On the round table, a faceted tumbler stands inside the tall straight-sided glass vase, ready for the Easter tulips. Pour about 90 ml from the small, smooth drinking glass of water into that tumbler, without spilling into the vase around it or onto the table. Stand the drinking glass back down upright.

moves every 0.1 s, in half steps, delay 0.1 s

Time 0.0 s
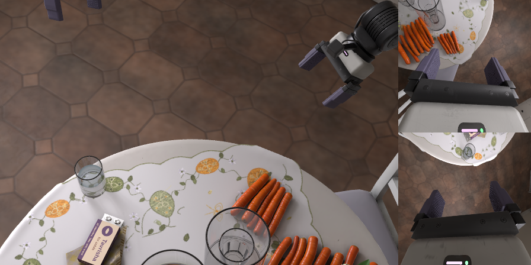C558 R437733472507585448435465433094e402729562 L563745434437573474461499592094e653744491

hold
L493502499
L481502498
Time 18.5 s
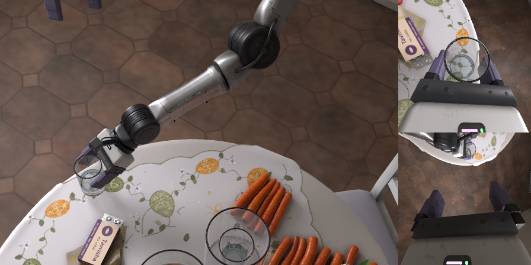C558 R437733472507585448435465433094e402729562 L436816418429556456447500585066e535768481

L501506497
L500502500
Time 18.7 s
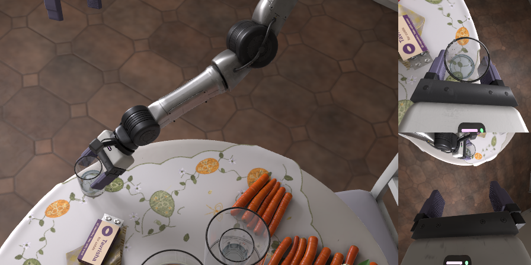C558 R437733472507585448435465433094e402729562 L436817418430556456447500585066e534768482

hold
hold
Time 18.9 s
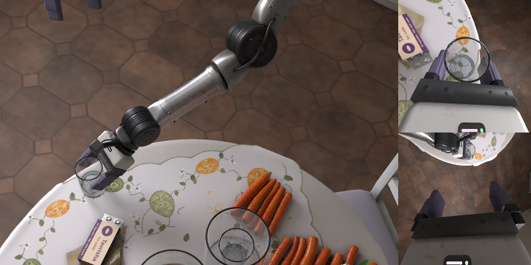C558 R437733472507585448435465433094e402729562 L437818418430556456447500585066e534768482

hold
L499500498500500500514
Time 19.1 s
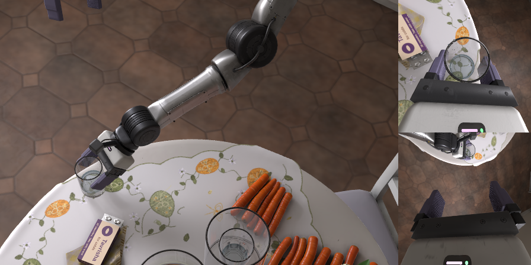C558 R437733472507585448435465433094e402729562 L436818418430556456447500585066e534768482

hold
hold
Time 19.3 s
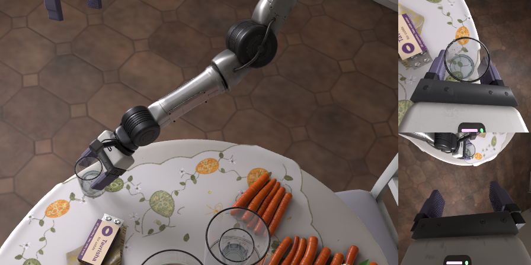C558 R437733472507585448435465433094e402729562 L437818418430556456447500585066e534768482

hold
hold
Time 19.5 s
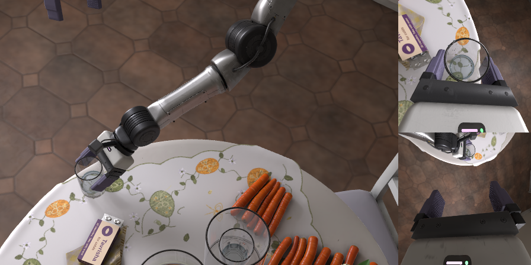C558 R437733472507585448435465433094e402729562 L436818418429556456447500585077e534767482

hold
L504498503500500500503
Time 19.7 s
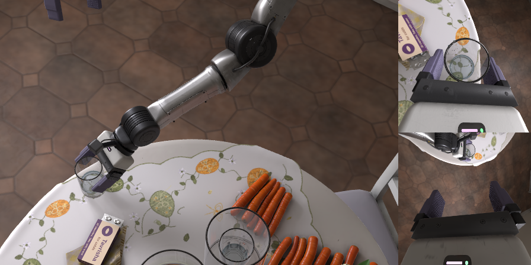C558 R437733472507585448435465433094e402729562 L436818418430556456447500585080e534767482

L510490506
L520476512
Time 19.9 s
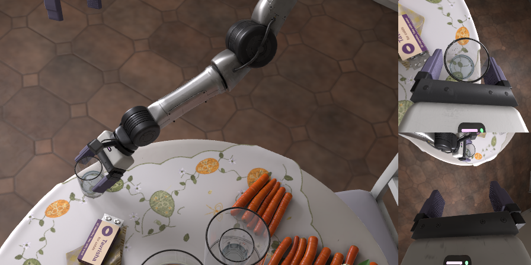C558 R437733472507585448435465433094e402729562 L436818418429556456447500585083e534768482

L534458519
L541442524500500500511
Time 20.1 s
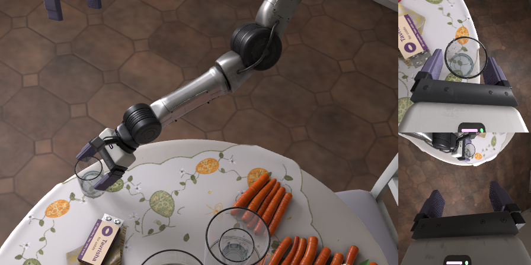C558 R437733472507585448435465433094e402729562 L438815419430556456447500585083e538771482

L545432527
L540424527
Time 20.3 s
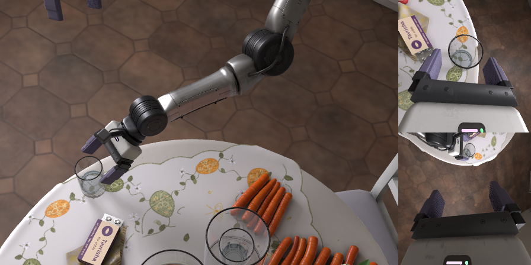C558 R437733472508585448435465433094e402729562 L442810422430556456447500585092e546775481

L538420526
L536420522
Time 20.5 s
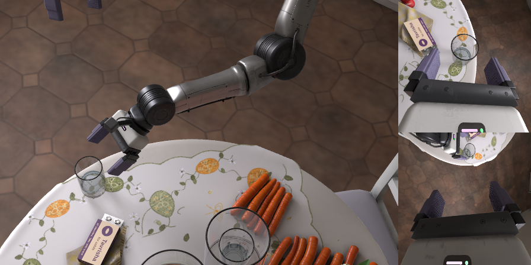C558 R437733472508585448435465433094e402729562 L447802425430556456447500585094e553778480

L531424518
L523440515
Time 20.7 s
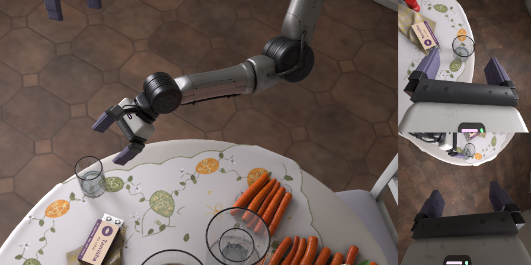C558 R437733472508585448435465433094e402729562 L451794427430556456447500585094e558778479

L514458511
L505476506
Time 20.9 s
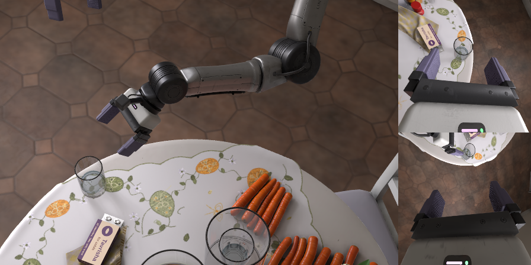C558 R437733472508585448435465433094e402729562 L454787428430556456447500585094e561778478

L503490501
hold
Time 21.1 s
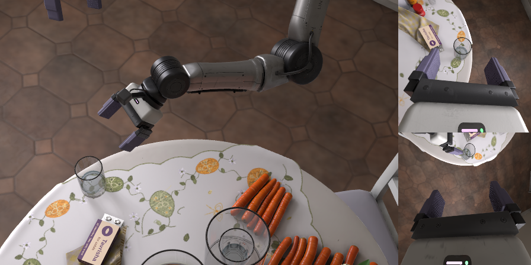C558 R437733472507585448435465433094e402729562 L454784429430556456447500585094e562778477

hold
hold
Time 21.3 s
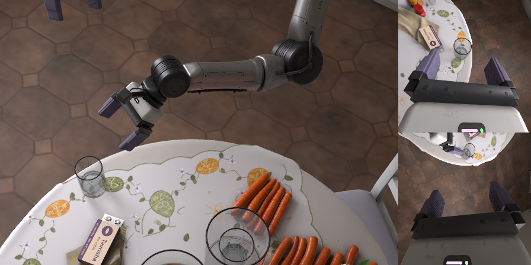C558 R437733472507585448435465433094e402729562 L455784429430556456447500585094e562778477

hold
hold
